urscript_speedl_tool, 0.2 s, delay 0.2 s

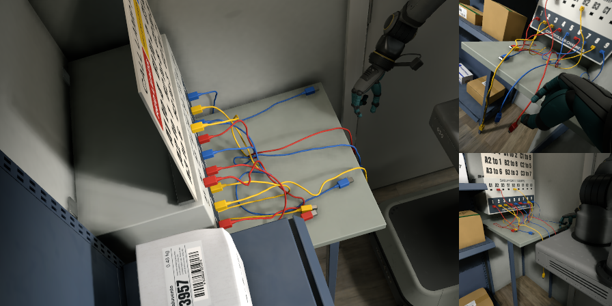R 184 1012 724, 3 92 -40, -92 -14 -37, 15, tips 12 20 105, 13 59 105, 5 37 62. Base. Camera 1883, -14 84 53, 99 17 0

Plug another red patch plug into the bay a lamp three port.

speedl(in_tool([-0.064, 0.025, 0.095, -0.19, 0.53, 0.77]), a=5)
rq_move(208)
set_thumb([0.000, 0.000, 0.000])
set_index([0.000, 0.000, 0.000])
set_middle([0.000, 0.000, 0.000])
set_base([0.000, 0.000, 0.00])
